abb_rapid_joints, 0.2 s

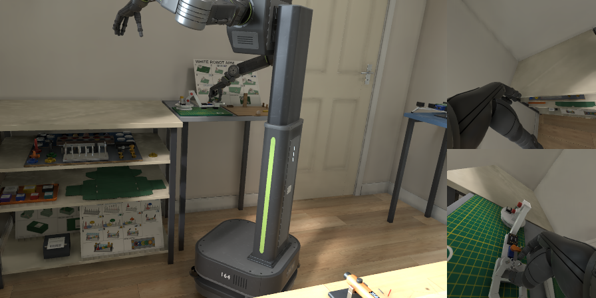R joints 5 63 -34 94 76 -29 -16, 442 -335 853, -1 11 -99, 90 44 4, 16, tips 13 19 105, 13 57 105, 6 38 53, -8 36 47, -18 35 43. L joints -61 74 81 131 80 -76 26, 380 402 1196, 0 0 -100, -100 0 0, 81, tips 13 10 103, 18 -89 104, 3 -90 105, -11 -90 102, -24 -88 86. Torso joints 846. Base. Camera -635 1472 1205, 46 -84 -29, -86 -50 6
T_ROB_R: MoveAbsJ [5.1,62.6,-34.3,93.7,75.5,-29.1,-16.1], vmax, fine, tool0;
T_ROB_R: g_MoveTo 16.1;
T_ROB_R: Set_thumb [13.0,18.6,104.7];
T_ROB_R: Set_index [13.1,57.0,105.2];
T_ROB_R: Set_middle [5.9,37.5,52.7];
T_ROB_R: Set_ring [-8.1,36.2,47.1];
T_ROB_R: Set_little [-18.3,35.4,43.0];
T_ROB_L: MoveAbsJ [-60.9,74.3,80.5,131.0,80.3,-75.7,26.3], vmax, fine, tool0;
T_ROB_L: g_MoveTo 80.6;
T_ROB_L: Set_thumb [12.6,10.4,103.3];
T_ROB_L: Set_index [17.7,-89.1,104.2];
T_ROB_L: Set_middle [3.3,-89.6,105.2];
T_ROB_L: Set_ring [-10.5,-90.1,102.1];
T_ROB_L: Set_little [-23.6,-87.9,85.7];
Set_torso [845.9];
Set_base [0.0,0.0,0.0];

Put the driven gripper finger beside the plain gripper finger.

T_ROB_R: MoveAbsJ [4.8,64.5,-33.5,96.2,75.2,-29.7,-13.9], vmax, fine, tool0;
T_ROB_R: g_MoveTo 15.8;
T_ROB_R: Set_thumb [13.0,19.6,104.7];
T_ROB_R: Set_index [13.1,56.9,105.0];
T_ROB_R: Set_middle [5.9,36.5,54.7];
T_ROB_R: Set_ring [-8.1,36.2,48.1];
T_ROB_R: Set_little [-18.1,35.5,43.1];
